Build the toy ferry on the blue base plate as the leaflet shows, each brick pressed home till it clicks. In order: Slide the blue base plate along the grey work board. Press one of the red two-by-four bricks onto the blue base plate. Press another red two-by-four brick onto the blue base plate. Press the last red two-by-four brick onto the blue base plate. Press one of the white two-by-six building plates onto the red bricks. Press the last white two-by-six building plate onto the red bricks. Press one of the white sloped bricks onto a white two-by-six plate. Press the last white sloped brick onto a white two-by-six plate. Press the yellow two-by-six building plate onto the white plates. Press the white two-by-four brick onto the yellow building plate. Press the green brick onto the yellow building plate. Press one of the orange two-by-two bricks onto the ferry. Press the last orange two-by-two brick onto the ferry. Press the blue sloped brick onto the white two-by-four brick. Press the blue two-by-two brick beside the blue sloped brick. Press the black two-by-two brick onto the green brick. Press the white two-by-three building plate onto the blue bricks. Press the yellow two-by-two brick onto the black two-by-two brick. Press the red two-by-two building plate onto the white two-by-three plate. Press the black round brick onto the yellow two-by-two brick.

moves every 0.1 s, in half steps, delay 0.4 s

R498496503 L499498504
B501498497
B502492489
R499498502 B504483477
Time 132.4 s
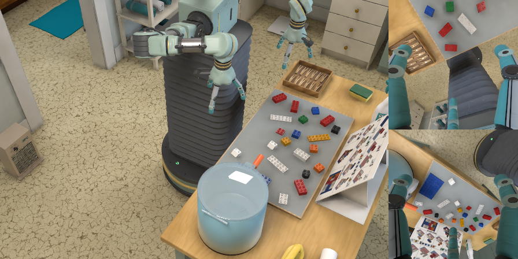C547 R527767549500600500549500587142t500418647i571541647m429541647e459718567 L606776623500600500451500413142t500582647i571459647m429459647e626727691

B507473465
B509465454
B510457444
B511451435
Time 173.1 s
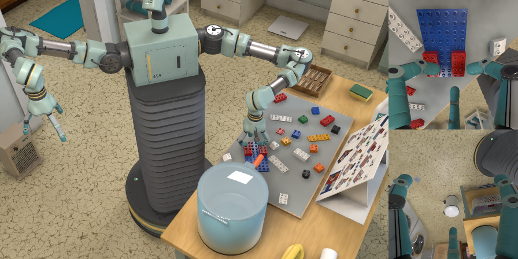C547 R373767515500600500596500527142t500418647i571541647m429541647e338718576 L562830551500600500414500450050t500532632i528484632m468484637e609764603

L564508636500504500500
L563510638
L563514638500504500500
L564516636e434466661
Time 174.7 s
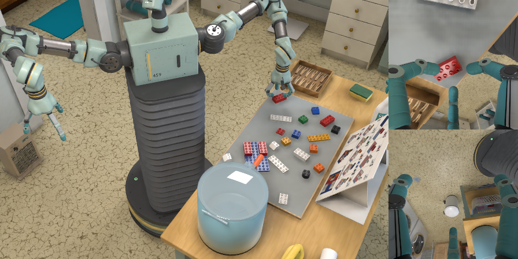C547 R374767515500600500596500527142t500418647i571541647m429541647e338718575 L600837630499600500411499454048t500532633i528484632m472484633e588747692

L495528504e507516493
L496542502e511524491
L496544502
L499534502
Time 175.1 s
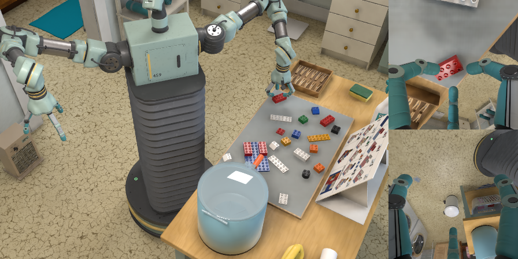C547 R374767515500600500596500527142t500418647i571541647m429541647e338718575 L600837630500600500411500454048t500532633i528484632m472484633e588747692

L501522503
L501510503
hold
L499500502
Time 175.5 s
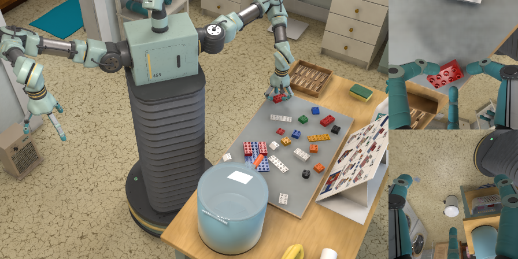C547 R374767515500600500596500527142t500418647i571541647m429541647e338718575 L600845630499600500411500454048t500532633i528484632m472484633e590750690

hold
hold
hold
Lt500497499i496502500m503502499
Lt500496499i496503500m504502499
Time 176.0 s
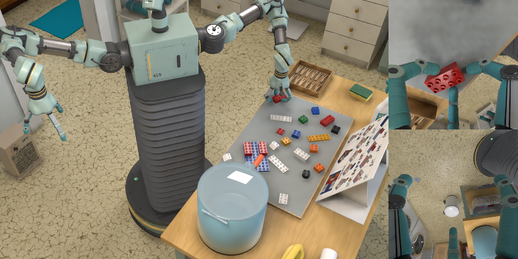C547 R374767515500600500596500527142t500418647i571541647m429541647e338718575 L600846630500600500411500454048t500532633i528484632m472484633e590751690

hold
Lt500498500i496502500m504502500
Lt500496500i496502500m504502500
Lt500494500i496502500m504502500
Lt500495500i500500501m500499500
L499498502t500497500i501499500m500499500
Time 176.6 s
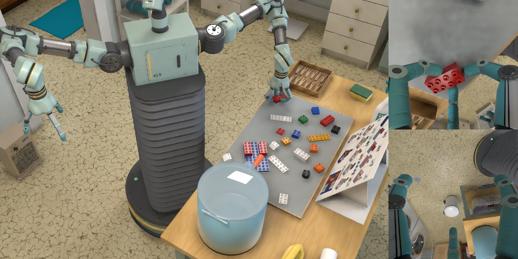C547 R374767515500600500596500527142t500418647i571541647m429541647e338718575 L600846630500600500411500454040t500528632i524486632m475486632e590751690

Lt500497500
hold
Lt500497500
Lt500497500
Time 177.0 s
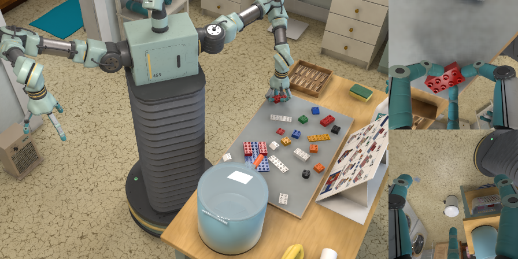C547 R374767515500600500596500527142t500418647i571541647m429541647e338718575 L600846630500600500411500454034t500522632i523487633m477486633e590751690

Lt500501500i498501499m502502499
Lt500499498i494503497m506504497
Lt500497497i491505495m509506495
Lt500495497i491505495m509505495
Lt500496498
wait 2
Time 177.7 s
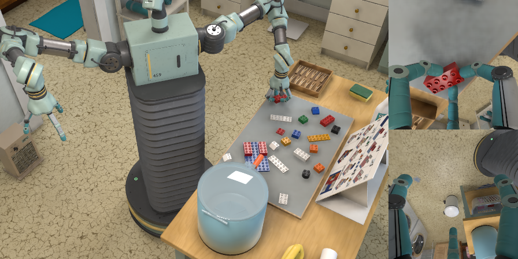C547 R374767515500600500596500527142t500418647i571541647m429541647e338718575 L600846630500600500411500454032t500520632i522487632m478488632e590751690

L494486477501494498500
L486474449501488498500i491503496m509503496
L475466405500478500500
L468466376500468500500e568534408
L463468356500460500500e578540379
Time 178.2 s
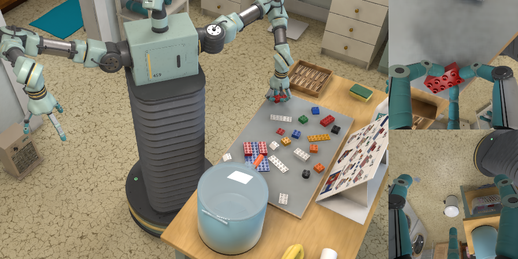C547 R374767515500600500596500527142t500418647i571541647m429541647e338718575 L600846630500600500412500453030t500519631i522488632m478489632e591751689

L462472350501454498500e577536356
L460474349501450498500m509502495e571528340
L460478349500446500500i490503495
L459480348500444500500
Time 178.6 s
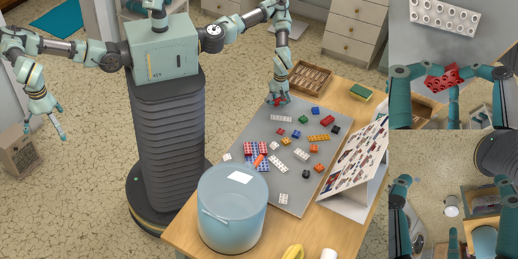C547 R374767515500600500596500527142t500418647i571541647m429541647e339718575 L596841614500600500419500442030t500519631i522488632m478489632e601755676

L459482348502442501500t500498499
L460482346502442501500
L460486346500444500500m509502496e502506327
L459488348500446500500e489504332
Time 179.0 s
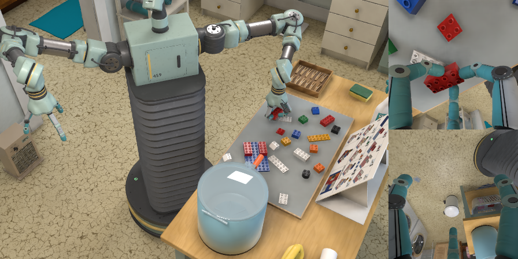C547 R374767515500600500596500527142t500418647i571541647m429541647e338718575 L589837589500600501439501421030t500519631i522488632m478489632e611759649

L460492349500450500500e477506339
L461496355500456500500e467508349
L465502367500464500500
L472510396498474499500m510501496
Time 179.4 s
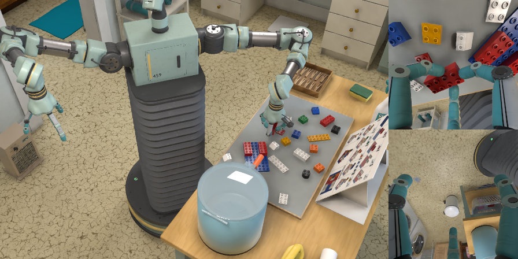C547 R374767515500600500596500527142t500418647i571541647m429541647e338718575 L583835566499600502465502406030t500519631i522488632m478489631e613761626

L480514426498484499500
L488512460497492501500t500498500
L495506482
hold
